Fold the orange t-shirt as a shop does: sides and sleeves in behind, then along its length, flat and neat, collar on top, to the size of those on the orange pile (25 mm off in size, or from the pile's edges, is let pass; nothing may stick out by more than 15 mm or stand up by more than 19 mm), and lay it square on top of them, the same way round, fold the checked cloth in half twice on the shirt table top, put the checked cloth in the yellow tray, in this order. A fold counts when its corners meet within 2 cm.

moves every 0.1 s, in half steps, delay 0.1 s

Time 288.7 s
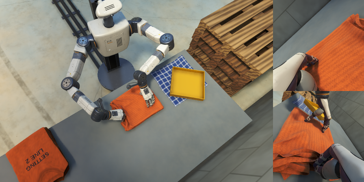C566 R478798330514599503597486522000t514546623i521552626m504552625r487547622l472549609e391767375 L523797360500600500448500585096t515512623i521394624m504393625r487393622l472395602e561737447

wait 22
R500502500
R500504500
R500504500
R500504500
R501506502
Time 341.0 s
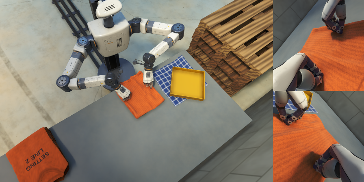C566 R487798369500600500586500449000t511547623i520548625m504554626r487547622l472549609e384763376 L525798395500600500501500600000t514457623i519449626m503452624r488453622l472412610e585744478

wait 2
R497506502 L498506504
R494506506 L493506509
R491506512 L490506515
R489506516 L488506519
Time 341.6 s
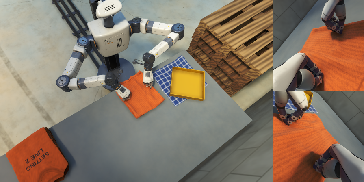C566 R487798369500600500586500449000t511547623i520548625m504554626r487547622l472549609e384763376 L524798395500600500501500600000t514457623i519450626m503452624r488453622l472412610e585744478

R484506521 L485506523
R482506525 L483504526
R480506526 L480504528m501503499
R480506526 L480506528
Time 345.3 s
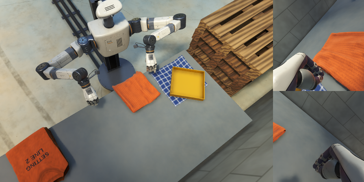C566 R437771345508598482547480414000t511547623i521549625m504554626r487551622l472553609e347757397 L530775414502599487487513598000t515456623i521448626m505451625r488449621l472412609e589738499

R449480461495520496500t505510496i499494497 L515484510496496500500
R457484467495516496500t504506498i499497498m500495498 L512488509496496500500
R467488475496512498500t504504499i500499499 L511490507
R475492482497508499500m500496498 L508492505497498499500
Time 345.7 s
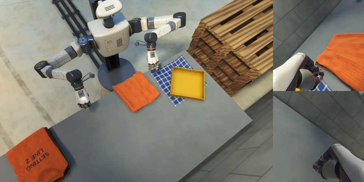C566 R427767338509597478535476410000t511546623i521547624m504554626r487551622l472553609e344757401 L533772416503599484485516597000t515456623i521448626m505451625r488449621l472412609e589739503

R488496491497504499500t505504499
hold
hold
R502500499t505505499
hold
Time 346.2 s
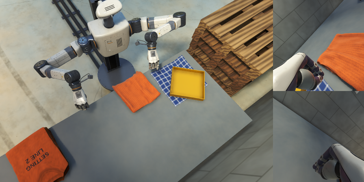C566 R425766336509597476533475409000t511545623i521547624m503553626r487551622l472553609e343757402 L533771416503598483484517597000t515456623i521448626m505451625r488449621l472412609e589739505

hold
Rt504504499i499500500 L500498500
Ri499501500
hold
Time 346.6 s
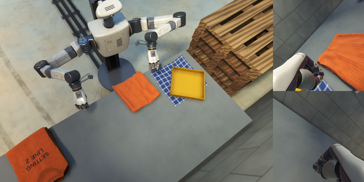C566 R425766336509597476533475409000t511545624i521547624m503553626r487551622l472553609e343757402 L533771416503599483484517597000t515456623i521448626m505451625r488449621l472412609e589739505

Rt505506498i500499499
Rt505507498m501496498
hold
Rt505505499
hold
Ri499500500
Rt505504499i500501500
hold
Rt505507498i500498499
Rt505504499i500500499
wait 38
Rt504503499
Rt512503500i501511503m500499500
Rt534517492i503539504m499518504r499510503l498503501
Rt548530480i507573492m499560502r496539505l491520502
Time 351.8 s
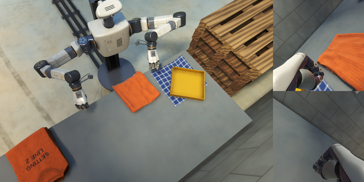C566 R425766336509597476533475409000t511545624i521548625m504554626r487551622l472553609e343757402 L533771416503599483484517597000t515456623i521448626m505451625r488449621l472412609e589739505

Rt547542465i507582476m500584487r494574491l487543495
Rt517544458i503562470m501574477r496578477l489559480
Rt500532468i500534474r499555472l496548477
Rt493519481i499513487m501515488l500529481
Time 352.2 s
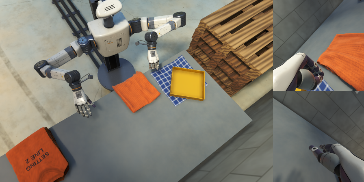C566 R425766336509597476533475409031t565585593i528629611m503633620r481619618l460593606e343757402 L533771416503599483484517597000t515456623i521448626m505451625r488449621l472412609e589739505

Rt493508493i500506493m501509491r501509491
Rm500507493l500504495
R492502495l500502497
R483506491500502500500
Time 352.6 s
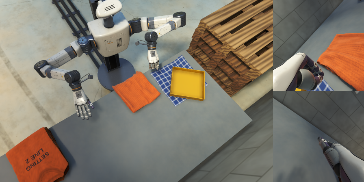C566 R425766336509597476533475409026t556604574i527640602m504652604r482645598l460622587e343757402 L533771416503599483484517597000t515456623i521448626m505451625r488449621l472412609e589739505

R472510484497504499500
R461514477497504499500l500502498
R448518470497506499500
R439522464496506500500l500502497
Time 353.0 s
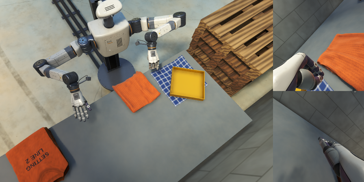C566 R420768333508596475531473409027t555604574i527640602m504654602r482645598l460621587e340758405 L533771416503598483484517597000t515456623i521448626m505451625r488449621l472412609e589739505

R435522461495506499500
R433522461495508499500l500501498
R433524461495508499500
R433524461495508499500l499502498
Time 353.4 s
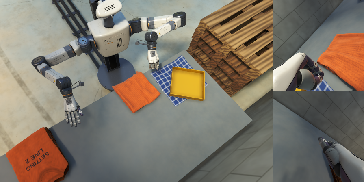C566 R407772325508596472527471408027t555604574i527640602m504654602r482645598l461621587e336758412 L533771416503598483484517597000t515456623i521448626m505451625r488449621l472412609e589739505

R434522460495506499500
R434522460496506500500
R434524460496506500500l500502498
R433524461495508499500
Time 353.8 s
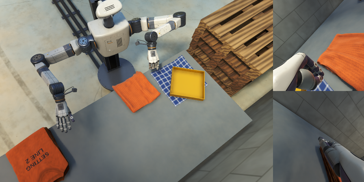C566 R394777316507595468522467408027t555604574i527640602m504654602r482645598l460623585e333758416 L533771416503598483484517597000t515456623i521448626m505451625r488449621l472412609e589739505

R434524463495508499500
R434524463495508499500
R434522460495506499500
R434522460495506499500
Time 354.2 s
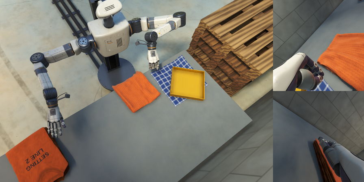C566 R380782308506593465517464408027t555604574i527640602m504654602r482645598l460624585e332758418 L533771416503598483484517597000t515456623i521448626m505451625r488449621l472412609e589739505

R435526461496508500500
R436530463496508500500
R445540465496506500500
R452550470496504500500
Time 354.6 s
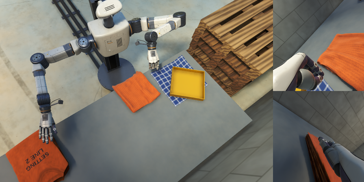C566 R367787300505592462513462409027t555604574i527640602m504654602r482645598l460624585e332758418 L533771416503598483484517597000t515456623i521448626m505451625r488449621l472412609e589739505

R467558480
R481554488497502499500
R490544494
R495532499
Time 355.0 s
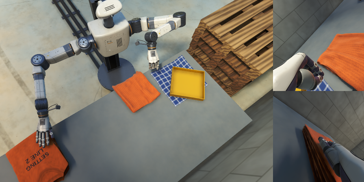C566 R360798295504591460511460409027t555604574i527640602m504654602r482645598l460624585e333759416 L533771416503599483484517597000t515456623i521448626m505451625r488449621l472412609e589739505

R497520499
Ri500503497
Ri500502497
Ri500502497
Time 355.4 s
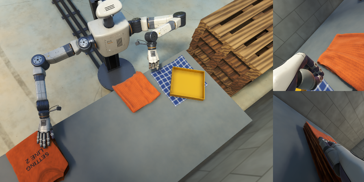C566 R359802295505591459510459410028t555604574i527642599m504654602r482645598l460624585e333760416 L533771417503598483484517597000t515456623i521448626m505451625r488449621l472412609e589739505

Ri500502497
R500502500
R500506500i500502496
R500508500i500502496
R500510500i500502496
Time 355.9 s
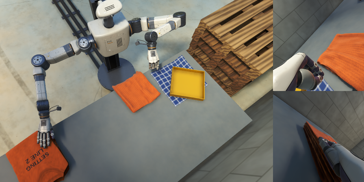C566 R359802295504591459510459410029t555604574i527643598m504654602r482645598l460624585e333760416 L533771417503598483484517597000t515456623i521448626m505451625r488449621l472412609e589739505

R500510500i500501496m501500500r500500499
R500510500i500502495r500500499
R500510500i500502495r500499500
R500510500i500502494m500498502
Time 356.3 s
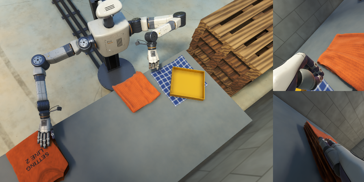C566 R359803295505591459510458410031t555604574i527645594m504655600r482646596l460624585e333760416 L533771417503598483484517597000t515456623i521448626m505451625r488449621l472412609e589739505

Ri500498503m500497503r500499502l499500500
R500508500i500495508l500499501
Ri500497506m500496505
Rm500496504r500497504l500499500
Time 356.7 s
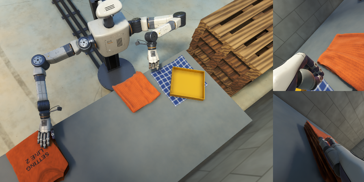C566 R359804295504591458510458410031t555604574i527645593m504656599r482647595l460624584e333760416 L533771417503598483484517597000t515456623i521448626m505451625r488449621l472412609e589739505

Ri500499502m500496505r500497504l500500499
Rm500495505r500497504l500499500
R500510500m500496505r500497503
R500512500i500498503m500495505r500498502l500500501
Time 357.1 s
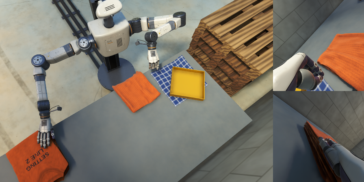C566 R359804295504591458510458410030t555604574i527645595m504654600r482646596l460623585e333760416 L533771417503598483484517597000t515456623i521448626m505451625r488449621l472412609e589739505

R500514500i500497503m500495505l500500501
R500514500i500498503m500495506r500496504
Ri500498502
Ri500497503
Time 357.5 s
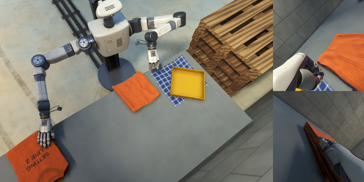C566 R359804295505590457510457410030t555604574i527645596m504654601r482646597l460623585e333760416 L533771417503598483484517597000t515456623i521448626m505451625r488449621l472412609e589739505

Ri500495505m501495506
Ri500498502r500497504
Rr500497504
R501516502r500498503l500500499
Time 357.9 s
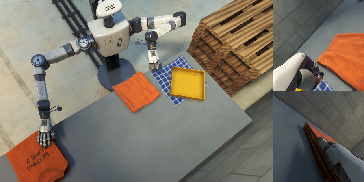C566 R359804295505590457510457410028t555604574i527642598m505653603r482644599l460623586e333760416 L533771417503598483484517597000t515456623i521448626m505451625r488449621l472412609e589739505

R505516504i501499499r500498502
R512516509i501499499
R522516513i501499499m500497503
R530516519i501499499r501498501
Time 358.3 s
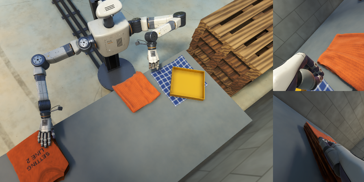C566 R360804296505590457510457410028t555604574i526643598m504653603r482644598l460622585e333760416 L533771417503598483484517597000t515456623i521448626m505451625r488449621l472412609e589739505

R539514523505500501500i502499498r502499501l500500501
R548514525i502500497m502497503
R551514528505500501500i502497500m502496504
R552514530505500501500i502501497
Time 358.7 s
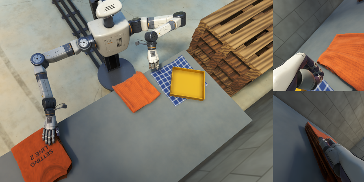C566 R367805300504590457508457410029t555604574i527644595m503654601r481645596l460623585e332759418 L533771417503598483484517597000t515456623i521448626m505451625r488449621l472412609e589739505

R550514529505500501500i501500500m503495506r503497504
R550514529505500501500
R550514529i500501501m504494507
R551514528505500501500i500499502r502496505
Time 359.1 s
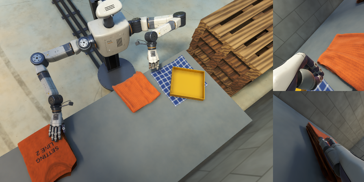C566 R376805306503590457507457410030t555604574i528644594m503655600r482646596l460623585e331758419 L533771417503598483484517597000t515456623i521448626m505451625r488449621l472412609e589739505

R551514528i499499502
R551514528507500500500i499498503m503493507r502496504
R550514529r502495505
R551514531i499498503m503493508
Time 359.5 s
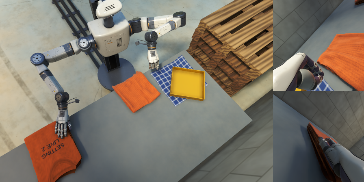C566 R385805311502590457506457410030t555604574i527645595m504655600r482646596l460623585e332759418 L533771417503598483484517597000t515456623i521448626m505451625r488449621l472412609e589739505

R551516531m503493508
R552516530505500501500m503492508
R551514528i500498503
R551514528507500500500m504492508
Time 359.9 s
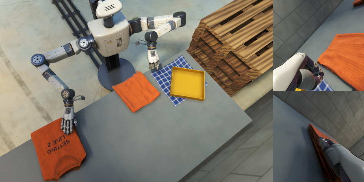C566 R394805317501590457505457410030t555604574i526644595m504654601r483645597l460623585e332759417 L533771417503598483484517597000t515456623i521448626m505451625r488449621l472412609e589739505

R551514528i500497504
R550514529m504492509r502495505
R546514526507498500500i500498503
R538516522r501496505
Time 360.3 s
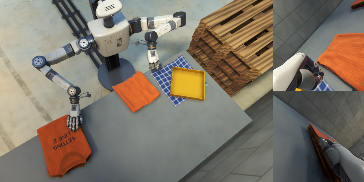C566 R403805322501590457504457410029t555604574i526644596m504654602r483645597l460623585e334761414 L533771417503598483484517597000t515456623i521448626m505451625r488449621l472412609e589739505

R529516518i501499501m503492508r501495506
R522516513507498500500i501498502r501495506
R514516508i501497503r501495505
Ri501498502
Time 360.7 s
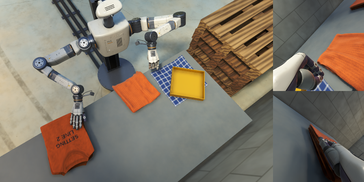C566 R408805325501590456503456410029t555604574i526643597m505653602r483644598l460623586e335762412 L533771417503598483484517597000t515456623i521448626m505451625r488449621l472412609e589739505

Rr501496504
Ri501499501
Rr501497504
R506516503i501499500
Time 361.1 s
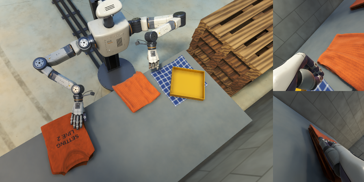C566 R408805325502590456503456410028t555604574i526643598m505653603r483644598l460623586e336762411 L533771417503598483484517597000t515456623i521448626m505451625r488449621l472412609e589739505

R513516506i501499500r501497503
R521516511508500502500i501499500m502494506r501497503
R531516517i502499499
R540516521508500502500i502500498
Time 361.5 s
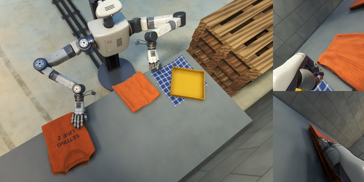C566 R410805326501590456502456410028t555604574i526643598m504653602r482644598l460623586e336763410 L533770417503598483484517597000t515456623i521448626m505451625r488449621l472412609e589739505

R546516524507500500500i502501497
R552514525507502500500i503501496r501497503
R553514527
R553514527508500502500i502502495r501497503
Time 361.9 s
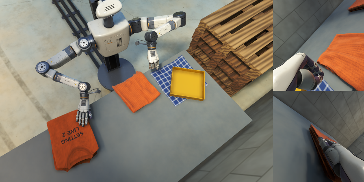C566 R419805331500590456500456410029t555604574i528645596m504654601r482645597l460623585e340766405 L533771417503598483484517597000t515456623i521448626m505451625r488449621l472412609e589739505

R553512527508502502500i500501498
R553512527i499501501
R553512527507502500500i498498504
R553512527m503492509r502496505l500500499
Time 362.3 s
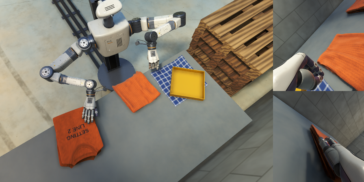C566 R428805336498590457498457410031t555604574i528646593m504654601r482645596l460623585e347770398 L533771417503598483484517597000t515456623i521448626m505451625r488449621l472412609e589739505

R553512527507502500500i499498503
R552512525
R552512525505502501500i500498503l500500501
R553512527i500499502r502495505l500500501
